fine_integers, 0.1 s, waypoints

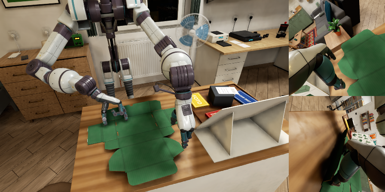R 672 -66 19, 55 2 -84, -3 100 0, 65, tips 18 -1 153, 20 116 154, 9 54 93. L 927 197 103, -23 -1 -97, -97 -3 23, 65, tips 21 0 154, 21 -116 155, 9 -54 93. Base. Camera 1359 -29 640, -80 16 -57, 23 97 -5
67174,-6571,1924,-422,25615,163,6520,1838,-69,15320,1965,11578,15431,867,5405,9297,92650,19727,10296,21320,-20591,-2366,6550,2143,47,15356,2119,-11638,15473,852,-5447,9305,0,0,0

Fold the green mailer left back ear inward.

67194,-6664,539,-533,25827,104,6443,2829,25,15393,2363,11626,15480,869,5406,9309,92918,19753,10360,21323,-20589,-2367,6490,2204,43,15376,2130,-11557,15469,853,-5452,9336,-38,21,-6
